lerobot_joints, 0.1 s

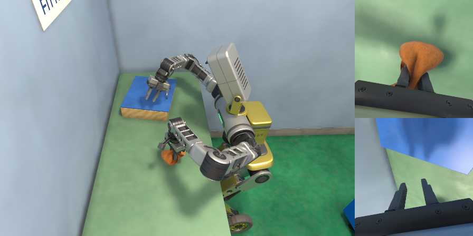R joints 111 59 -79 113 -86 86 -41, 458 -206 980, 48 19 -86, -86 -10 -50, 34. L joints 127 36 -113 118 -66 76 -82, 365 115 865, 5 0 -100, 40 -92 2, 17. Torso joints 228. Base. Camera 453 848 1794, -10 -73 -68, -99 13 1
{"right_j1.pos": 111.0, "right_j2.pos": 58.7, "right_j3.pos": -79.2, "right_j4.pos": 113.3, "right_j5.pos": -86.2, "right_j6.pos": 86.1, "right_j7.pos": -41.4, "right_grip.pos": 31, "left_j1.pos": 127.1, "left_j2.pos": 35.8, "left_j3.pos": -113.0, "left_j4.pos": 118.1, "left_j5.pos": -66.0, "left_j6.pos": 76.5, "left_j7.pos": -82.5, "left_grip.pos": 16, "t1.pos": 228.3, "forward.pos": 0.0, "left.pos": 0.0, "turn_left.pos": 0.0}

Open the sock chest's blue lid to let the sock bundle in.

{"right_j1.pos": 110.9, "right_j2.pos": 58.7, "right_j3.pos": -79.2, "right_j4.pos": 113.3, "right_j5.pos": -86.2, "right_j6.pos": 86.1, "right_j7.pos": -41.4, "right_grip.pos": 31, "left_j1.pos": 124.8, "left_j2.pos": 36.5, "left_j3.pos": -110.8, "left_j4.pos": 117.1, "left_j5.pos": -68.2, "left_j6.pos": 77.5, "left_j7.pos": -96.8, "left_grip.pos": 13, "t1.pos": 228.2, "forward.pos": 0.1, "left.pos": 0.0, "turn_left.pos": 0.0}
